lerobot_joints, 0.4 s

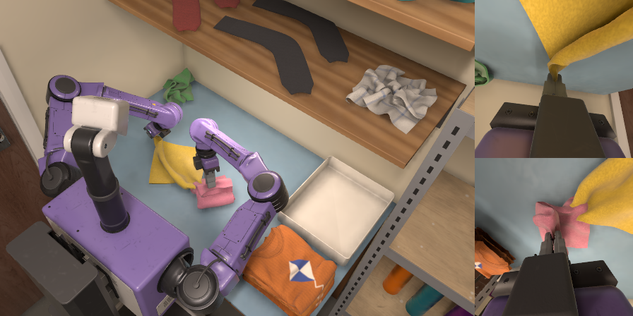R joints 105 3 74 82 -32 -112 -37, 434 31 75, -14 -23 -96, 50 83 -27, 7. L joints 119 51 45 108 -66 -112 -4, 489 374 50, 2 58 -82, -100 5 0, 3. Torso joints 640. Base. Camera -197 -507 1189, 53 37 -76, 61 -79 4
{"right_j1.pos": 104.8, "right_j2.pos": 2.9, "right_j3.pos": 73.8, "right_j4.pos": 82.4, "right_j5.pos": -31.7, "right_j6.pos": -112.4, "right_j7.pos": -37.1, "right_grip.pos": 8, "left_j1.pos": 119.4, "left_j2.pos": 50.9, "left_j3.pos": 45.4, "left_j4.pos": 107.7, "left_j5.pos": -65.9, "left_j6.pos": -111.6, "left_j7.pos": -4.3, "left_grip.pos": 4, "t1.pos": 640.3, "forward.pos": 0.0, "left.pos": 0.0, "turn_left.pos": 0.0}

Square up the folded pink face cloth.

{"right_j1.pos": 103.8, "right_j2.pos": 1.4, "right_j3.pos": 72.5, "right_j4.pos": 80.7, "right_j5.pos": -31.3, "right_j6.pos": -113.0, "right_j7.pos": -37.7, "right_grip.pos": 5, "left_j1.pos": 119.4, "left_j2.pos": 50.9, "left_j3.pos": 45.4, "left_j4.pos": 107.8, "left_j5.pos": -65.9, "left_j6.pos": -111.6, "left_j7.pos": -4.3, "left_grip.pos": 3, "t1.pos": 640.3, "forward.pos": 0.0, "left.pos": 0.0, "turn_left.pos": 0.0}
